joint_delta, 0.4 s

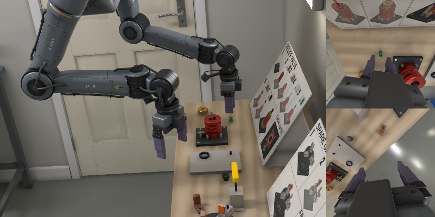R joints -37 0 1 127 16 -90 18, 221 -270 183, 0 0 -100, -57 -82 0, 94. L joints 2 1 -16 78 -8 -79 12, 410 142 65, -1 0 -100, -20 -98 0, 32. Torso joints 719. Base. Camera 366 -1561 1043, -11 87 -49, 99 6 -11

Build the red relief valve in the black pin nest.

R500499500500500500499500 L503502497487502514500500 B500500500
